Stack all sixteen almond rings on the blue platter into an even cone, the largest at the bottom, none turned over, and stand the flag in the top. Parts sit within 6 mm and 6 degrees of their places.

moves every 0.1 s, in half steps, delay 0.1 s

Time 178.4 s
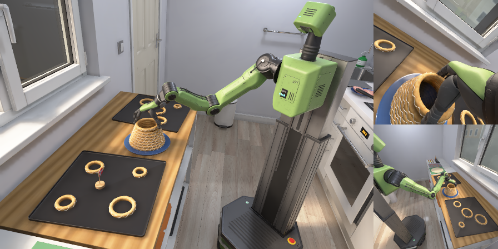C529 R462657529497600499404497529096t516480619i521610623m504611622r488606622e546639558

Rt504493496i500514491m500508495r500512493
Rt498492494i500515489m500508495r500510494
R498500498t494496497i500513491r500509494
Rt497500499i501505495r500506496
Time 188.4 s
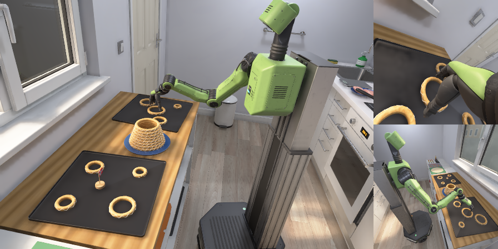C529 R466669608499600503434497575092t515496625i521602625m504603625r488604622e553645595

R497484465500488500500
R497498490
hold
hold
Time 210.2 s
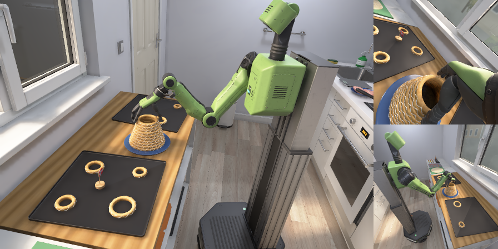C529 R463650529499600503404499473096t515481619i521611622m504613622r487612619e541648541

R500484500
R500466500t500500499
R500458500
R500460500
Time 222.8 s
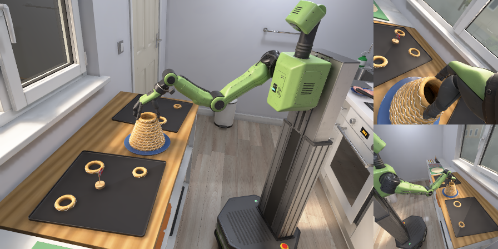C529 R463646529499600501403500478087t515495624i520596627m504599626r487597621e550630552

hold
Rt500508501i500496501
Rt500503500i500499500
Rt500499500i500501500m500501500r500501500
Rt500498500i500502499m500503500r500503500
Rt500497500i500504499m500504500r500504500
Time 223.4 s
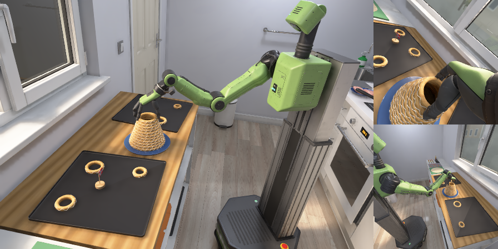C529 R463646529499600501403499478089t515493624i520597627m504599626r487597621e550630552

Rt500497500i500505498m500505500r500505500
Rt500494498i500514495m500507499r500510499
Ri500511495
Rt500497499i501508497
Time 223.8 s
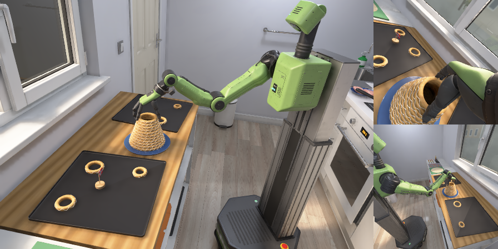C529 R463646529499600501403500478096t515488623i520600626m504604626r487603621e550630552

Ri501503499m500502499
hold
hold
R500496500
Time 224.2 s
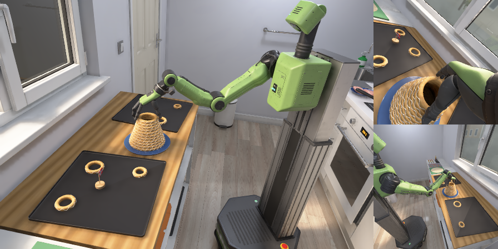C529 R463646529499600501403500478096t515486622i521606624m504608624r487609620e550630552

R500482500
R500466500
R500458500
R500460500
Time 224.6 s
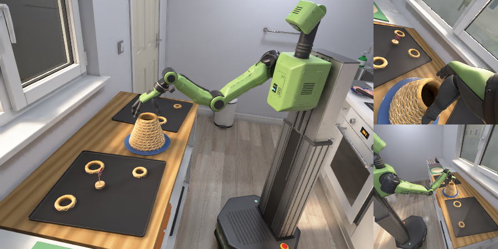C529 R463642529499600501403499478096t515486622i521607624m504609624r487609620e549629552

R500474500
hold
hold
hold
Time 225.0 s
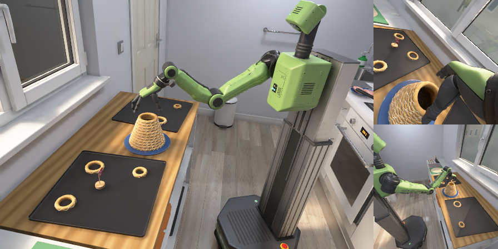C529 R463637529499600501403499478096t515486622i521607624m504609624r487609620e547626551

R504500517500506500500t500504501i500497501m500499500r500496501
R507502537500512500500t500512503i500493502m500496500
R511512556500518500500t500504501i500498501m500499500
R513522570498522500500t500511503i500496501m500497501
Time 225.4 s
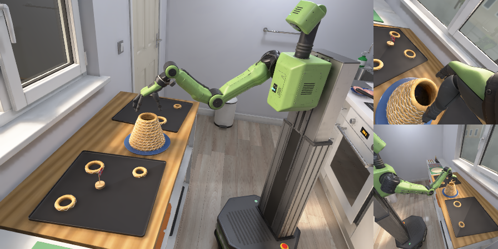C529 R464637534499600500401499484096t515492624i521600626m504606624r487606621e547628554

R513534579498526500500t500496499i500505498
R515546581498528500500i500504499
R515554581500528500500
R513556579500526500500
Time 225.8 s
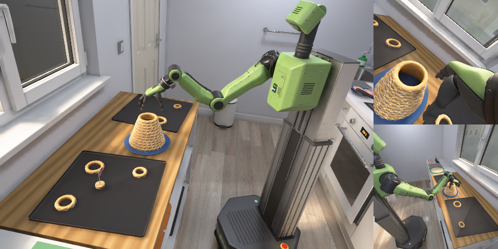C529 R467646551499600499400499504096t515491624i521601626m504605625r487605621e552635564

R512558576500526500500
R514560577500528500500
R514560577500528500500
R514558577500526502500
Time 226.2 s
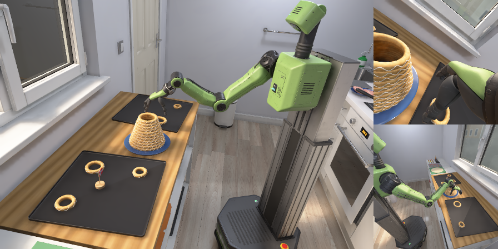C529 R470659568499600499403499524096t515490623i521603625m504605625r487605621e559642576

R512554572500524502500
R511548564500522500500
R509540552500518500500
R507528535500512500500
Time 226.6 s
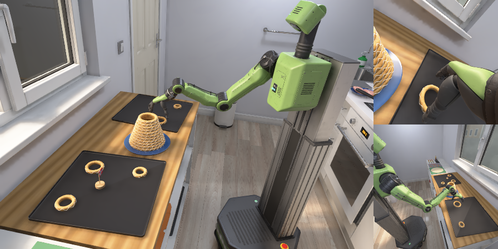C529 R473670583498600499409499541096t515490623i521603625m504605625r487605621e565645586

R505514519
hold
hold
hold
R500510502
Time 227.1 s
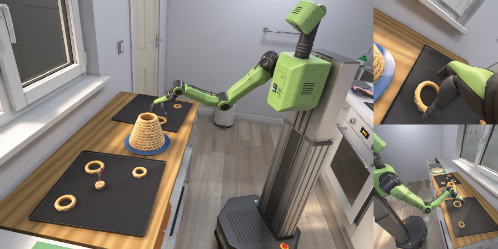C529 R474673586498600499410499545096t515490623i521603625m504605625r487605621e567646588

R500520500500498500500
R500524500
R500522498500498500500
R500522498500498500500
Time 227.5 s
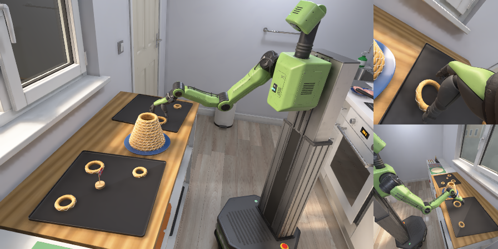C529 R474676586498600499410499544096t515490623i521603625m504605625r487605621e568646588

R500520500500498500500
R500512500
hold
hold
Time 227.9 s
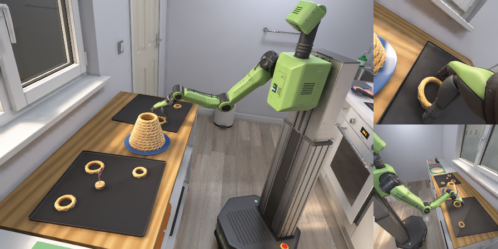C529 R474680586498600499410499543096t515490623i521603625m504605625r487605621e569647588

hold
hold
hold
R498500500
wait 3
Rt500512501i500493500m500491500r500491500
Rt500514501i500489500m500488500r500488500
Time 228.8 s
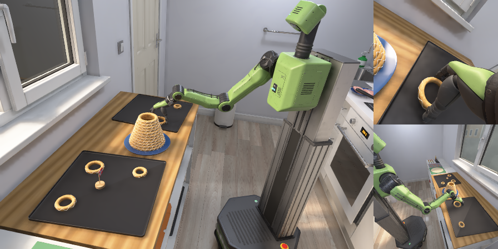C529 R473681586498600499410499543096t515490623i521603625m504605625r487605621e569647588

Rt500509501i500488500m500488500r500488500
Rt500499500i500499500m500501500r500495500
Rt500506501m500501500r500497500
Rt500513501i500499501m500501500
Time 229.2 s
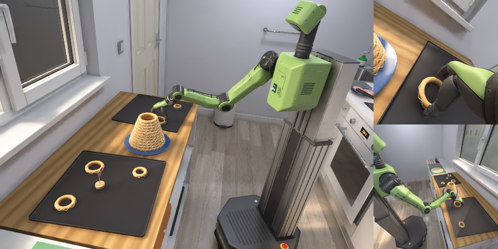C529 R473681586498600499410499543083t515496624i521594625m504595625r487593621e569647588

Ri500496501m500497500
Rt500509501i500494501m500495500
Ri500493501m500494501
hold
Rm500495500
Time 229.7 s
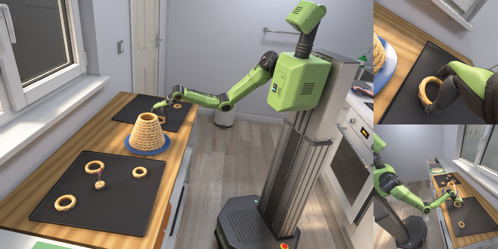C529 R473680586498600499410499543081t515500625i521595626m504597625r487592621e569647588

R500494498
R500486498
R500478500500502500500
R500476500
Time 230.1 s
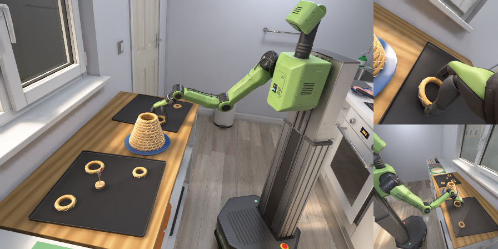C529 R473679586498600499410499543080t515500625i521595626m504596625r487592621e568647588

R500476500500502500500
R500476500
R500482500
hold
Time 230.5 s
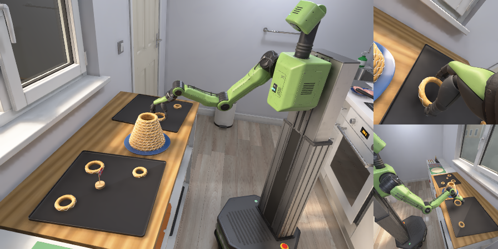C529 R473673586498600499410499544080t515500625i521595626m504596625r487592621e567646588

R500498500
hold
hold
R496484497t501509500i499496500m500497500
R491466495500502500500
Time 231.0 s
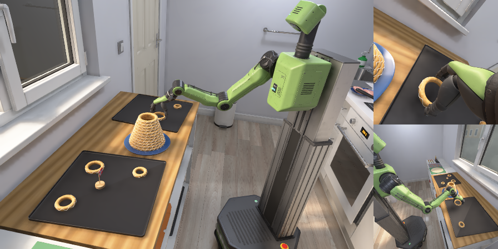C529 R473673586498600499410499544080t515500625i521594626m504596625r487592621e567645588

R485446494
R481434491
R477420489500500500500
R475410489498498500500
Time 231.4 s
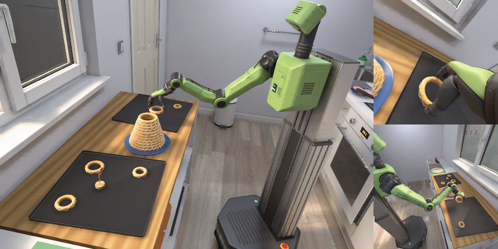C529 R470660585498600498411499545080t516501624i520595625m504596625r487592621e561641587

R475412489
R479422491500496500500
R483440494500496498500
R487454494
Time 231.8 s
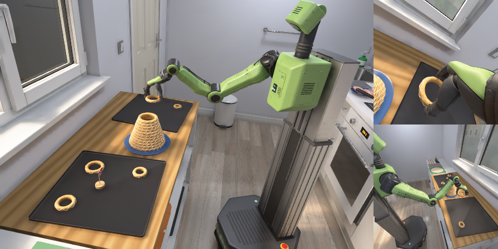C529 R465642583498600498410500543080t516501624i520595625m504596625r487592621e552632584

R494474497500498500500
R498492498t499508501i501495501
R500500500
hold
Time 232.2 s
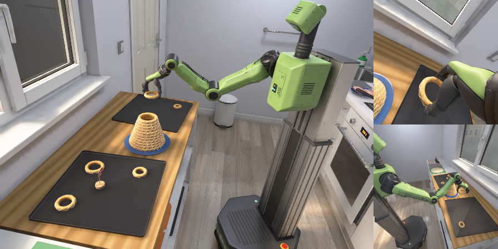C529 R463637582499600498409500542080t515501624i521595625m504596625r487592621e548628583

B500500501
B498500510
B496500526
B493500545
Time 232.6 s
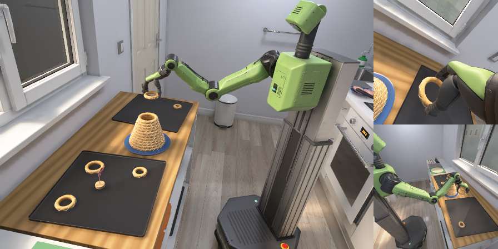C529 R463638580499600497408500540080t515501625i521595626m504596625r487592621e548628582

R501498494 B490499559
B489499566
R502498498 B489499565
R500500500 B490499557
